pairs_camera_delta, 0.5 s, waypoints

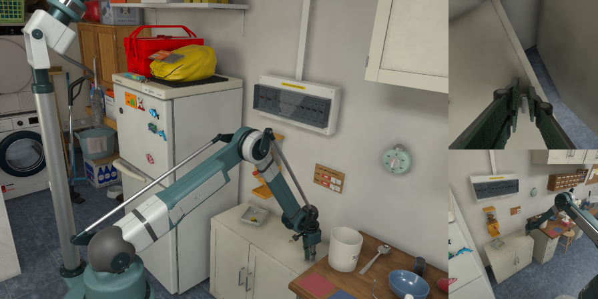R 464 569 1832, 15 85 50, 25 46 -85, 16. Camera 1845, 3 -93 -37

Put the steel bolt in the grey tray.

position x=-4 y=-32 z=-17 grip=-4
